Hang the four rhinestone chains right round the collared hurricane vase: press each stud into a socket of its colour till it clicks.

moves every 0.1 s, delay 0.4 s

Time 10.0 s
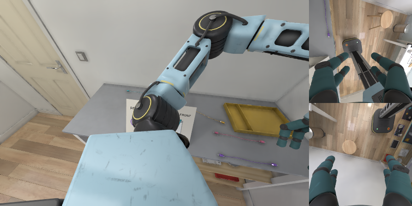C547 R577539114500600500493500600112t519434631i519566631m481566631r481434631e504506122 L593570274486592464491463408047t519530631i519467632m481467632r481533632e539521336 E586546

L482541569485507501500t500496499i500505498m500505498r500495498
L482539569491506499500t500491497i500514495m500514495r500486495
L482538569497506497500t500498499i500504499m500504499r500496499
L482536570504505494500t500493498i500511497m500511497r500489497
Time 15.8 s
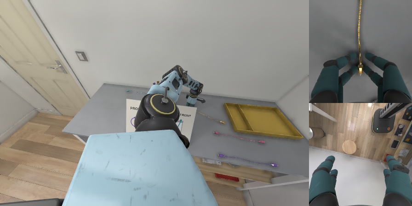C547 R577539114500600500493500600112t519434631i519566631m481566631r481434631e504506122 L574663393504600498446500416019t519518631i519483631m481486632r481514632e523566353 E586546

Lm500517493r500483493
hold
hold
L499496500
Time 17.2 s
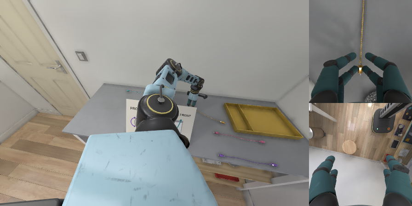C547 R577539114500600500493500600112t519434631i519566631m481566631r481434631e504506121 L576651392511599497450503414019t519518631i519483631m481487632r481512633e514559356 E586546

L514421491488484475500e462504495
L513421491487485475500e467507494
L510422493487487476500
L505425496488489478500
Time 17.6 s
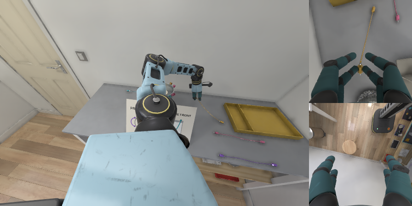C547 R577539114500600500493500600112t519434631i519566631m481566631r481434631e505506122 L581627389535594495467507406019t519518631i519483631m481487632r481512633e496555358 E586546

L500431499488491480500
L494445502487490481500
L490461505486489480500
L485481508484486481500e474515489
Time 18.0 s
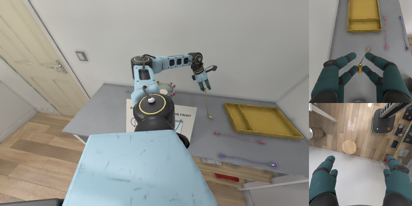C547 R578539114500600500493500600112t519434631i519566631m481566631r481434631e505506122 L586602387560580492485501401019t519518631i519483631m481487632r481512633e485556356 E586546

L482498511483484482500e472520486
L480513512484484485500
L481525511487486489500
L484535508491490493500
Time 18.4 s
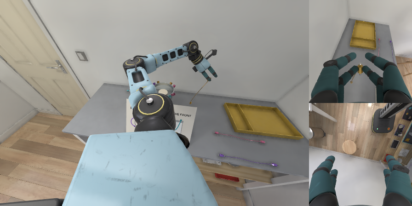C547 R578539114500600500493500600112t519434631i519566631m481566631r481434631e505506122 L586584387574566490495492400019t519518631i519483631m481487632r481512633e478558354 E586546

L488542506494494496500
L489544505497497498500
L487541507498498498500
L480532512
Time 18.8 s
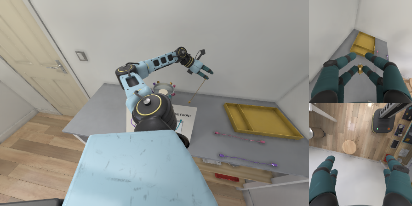C547 R578539114500600500493500600112t519434631i519566631m481566631r481434631e505506122 L581583391587549494508474404019t519518631i519483631m481487632r481512633e470564350 E586546

L472522517498499498500
L464511522498499498500e494515491
L458504525498499498500
L455500527498499497500
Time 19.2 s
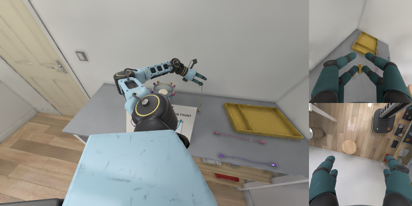C547 R578539114500600500493500600112t519434631i519566631m481566631r481434631e505506122 L577598393590544497513467407019t519518631i519483631m481487632r481512633e468569347 E586546

L454498528498499497500
L454498529498499497500
L455497529498499497500
L457497527498499498500
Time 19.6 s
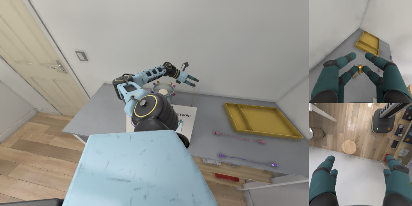C547 R578539114500600500493500600112t519434631i519566631m481566631r481434631e505506122 L567603400591542497514465408019t519518631i519483631m481487632r481512633e466574345 E586546

L460497526
L466498524499499499500
L472498524
L481498523
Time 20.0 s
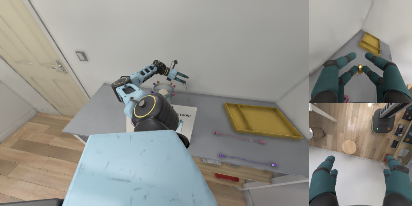C547 R578539114500600500493500600112t519434631i519566631m481566631r481434631e505506122 L552603409592539497513462409019t519518631i519483631m481487632r481512633e465575344 E586546

L489498523
L496498519
L499498515
hold
